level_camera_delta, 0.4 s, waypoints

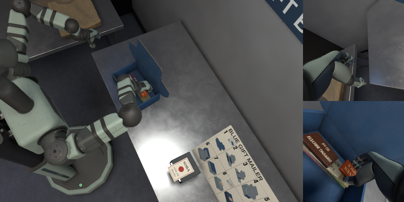R -2 1214 574, 0 100 -1, 84 1 55, 35, tips 12 14 104, 18 61 105, 4 60 105, -11 60 102. L -286 1159 857, -1 100 0, -42 0 -91, 59, tips 13 -3 105, 18 -75 105, 3 -75 105, -10 -76 102. Base. Camera 2097, 4 92 39, 100 -4 0

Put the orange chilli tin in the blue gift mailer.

R501532500500500500485t500522495i499488497m500493498r500498499 L500500500t500501500i500500500m500499500r500500500 B500500500
